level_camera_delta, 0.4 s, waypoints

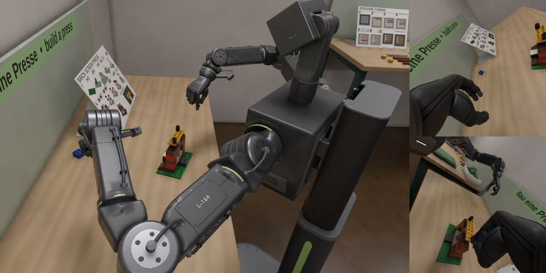R 10 525 966, -10 99 -13, -58 -16 -80, 0, tips 18 36 68, 15 38 104, 5 37 62, -8 34 56, -19 32 50. L -237 514 611, -1 100 2, 57 2 -82, 29, tips 12 -19 105, 20 -60 105, 6 -60 105, -9 -34 56, -18 -32 50. Base. Camera 737, 4 56 83, 100 -8 0

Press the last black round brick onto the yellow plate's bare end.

R529502527514500488500t500500500i499501500m500500500r500500500l500500500 L530512395498529500500t500500500i500500500m500500500r500500500l501500500 B500500500
